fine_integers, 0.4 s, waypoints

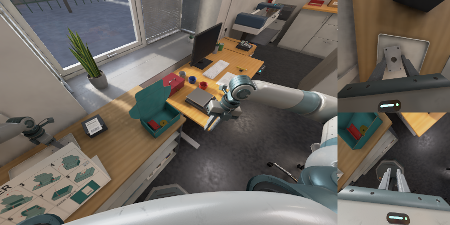R 404 -263 226, -3 18 -98, -22 -96 -17, 22. L 527 634 20, 0 0 -100, -58 -81 0, 55. Base. Head -9 52. Camera 129 -10 755, 61 -9 -79, -15 -99 0
40416,-26345,22581,-29422,3274,755,2165,52749,63413,1988,29875,-9608,-52,5541,0,0,0,-1500,9068

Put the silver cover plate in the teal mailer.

40400,-26353,22595,-29406,3271,758,2165,52622,60686,10768,30099,-8915,-33,4539,11,1,0,-1494,9060
